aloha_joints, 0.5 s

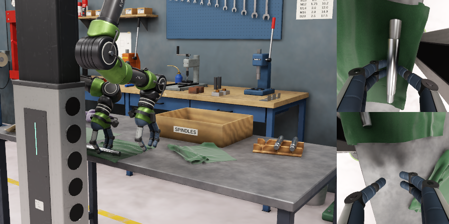R joints -6 -38 114 4 -106 6, 168 -206 60, 17 0 -99, 99 0 17, 29, tips 0 -24 145, 12 22 147, -12 23 147. L joints -63 -18 93 34 -94 61, 127 0 17, 3 0 -100, -100 -1 -3, 18, tips 0 17 144, 12 -19 146, -12 -18 146. Torso joints 839. Base. Camera -1028 -1197 458, 79 59 -17, 60 -80 0
[-1.106, -0.306, 1.631, 0.589, -1.640, 1.067, 0.14, 0.000, 0.017, 0.144, 0.012, -0.019, 0.146, -0.012, -0.018, 0.146, -0.109, -0.664, 1.985, 0.064, -1.847, 0.113, 0.23, 0.000, -0.024, 0.145, 0.012, 0.022, 0.147, -0.012, 0.023, 0.147, 0.839, 0.000, 0.000, 0.000]

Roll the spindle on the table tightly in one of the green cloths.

[-1.081, -0.295, 1.618, 0.579, -1.655, 1.040, 0.03, 0.000, -0.002, 0.136, 0.012, -0.002, 0.140, -0.012, 0.000, 0.140, -0.110, -0.664, 1.985, 0.064, -1.847, 0.113, 0.23, 0.000, -0.024, 0.145, 0.012, 0.023, 0.147, -0.012, 0.023, 0.147, 0.840, 0.000, 0.000, 0.000]
